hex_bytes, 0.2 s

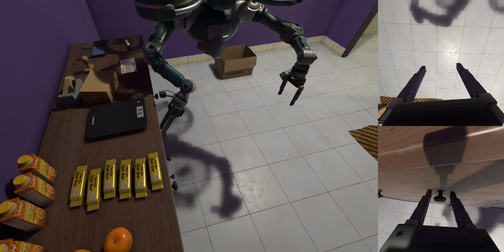R -137 667 532, -54 73 -41, -25 33 91, 47. L 492 671 737, 0 100 -1, -37 1 93, 80. Camera 1343, -2 77 64, 100 2 0

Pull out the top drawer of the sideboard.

8037FA80F800800800699800800800800800800000
